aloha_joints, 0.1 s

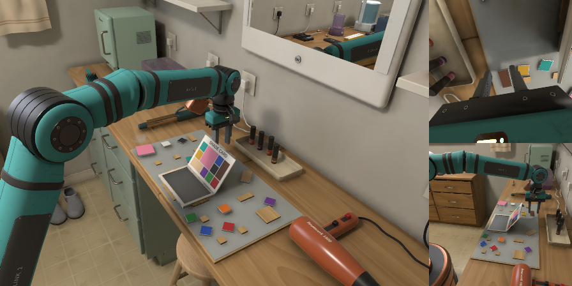R joints -30 25 77 0 77 -73, 788 426 58, 0 -1 -100, -97 -24 0, 39. Base. Camera 393 -462 663, 32 78 -53, 93 -37 3
[-0.532, 0.439, 1.346, -0.007, 1.351, -1.276, 0.36, 0.000, 0.000, 0.000]

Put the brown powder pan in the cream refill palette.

[-0.573, 0.451, 1.336, -0.007, 1.350, -1.262, 0.36, 0.000, 0.000, 0.000]
